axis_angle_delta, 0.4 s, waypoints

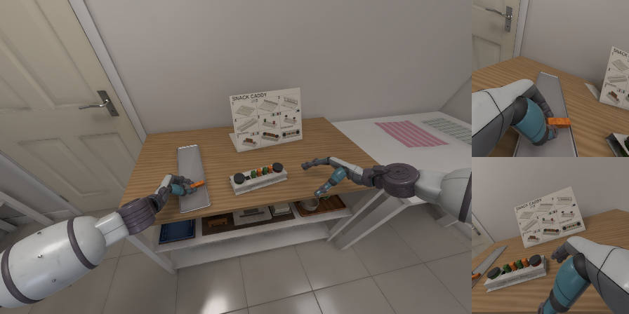R 529 -436 885, 20 74 -64, 96 -27 0, 119, tips 21 -14 152, 30 128 154, 6 130 155. L 673 52 822, 21 -74 -64, -96 -28 1, 6, tips 22 -38 153, 24 -76 155, 9 -54 91. Camera 218 -23 1390, 70 -20 -68, -27 -96 0

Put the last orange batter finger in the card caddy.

right position: 0.0 0.0 0.0; thumb: 0.0 0.0 0.0; index: 0.0 0.1 0.0; middle: 0.0 0.0 0.0
left position: 0.3 -0.9 2.9; gripper: 0.4; thumb: -0.1 -0.2 0.0; index: 0.0 0.1 0.0; middle: 0.0 0.0 0.0
